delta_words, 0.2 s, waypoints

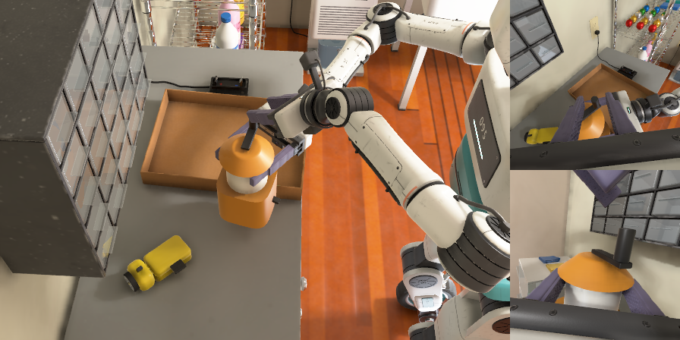R -33 976 743, -68 0 -73, -73 0 68, 88. L 19 856 790, -51 64 57, 74 0 67, 42. Camera 1215, 0 80 60, 100 0 0

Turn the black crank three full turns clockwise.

R up 2 tipaway 0 close 10 L left 9 down 18 away 10 tipaway 0
